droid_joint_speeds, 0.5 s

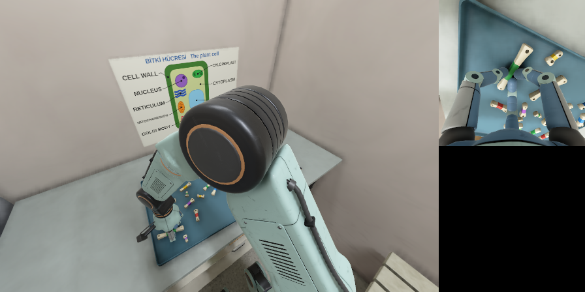R joints -26 19 117 -8 33 42, 361 186 19, 0 0 -100, 99 -17 0, 11, tips 0 -16 145, 10 7 144, -10 7 143. Torso joints 165. Base. Camera 53 165 646, 65 -41 -64, -53 -85 0

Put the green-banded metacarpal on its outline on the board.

[-0.01, -0.07, -0.01, 0.02, 0.09, -0.01, 1.00, 0.000, 0.002, 0.000, -0.001, -0.002, 0.000, 0.001, -0.002, 0.000, 0.000, 0.000, 0.000, 0.000]
